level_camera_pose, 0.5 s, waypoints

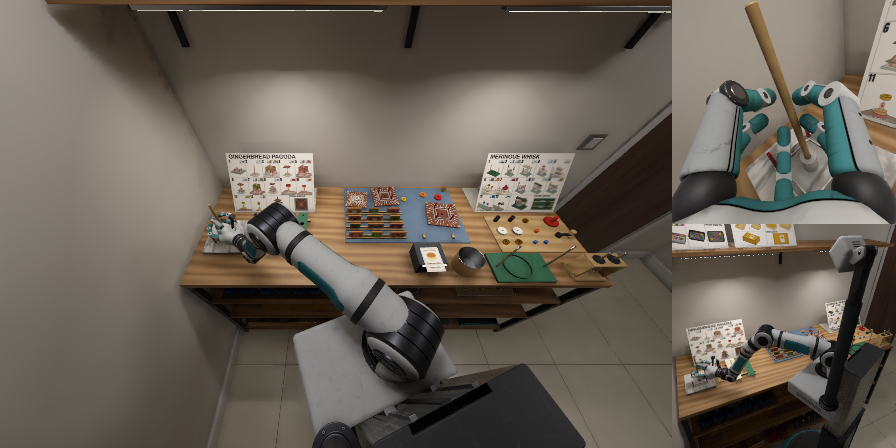R -515 762 612, -78 0 62, 19 95 23, 40, tips 0 -28 147, 27 -9 146, 16 23 147, -17 23 147, -26 -9 146. Base. Camera 1761, 0 78 62, 100 0 0
R371690403422500562519595523040t500500500i500500500m500500500r500500500l500500500 B500500500

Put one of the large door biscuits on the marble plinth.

R378680398424525560537592508040
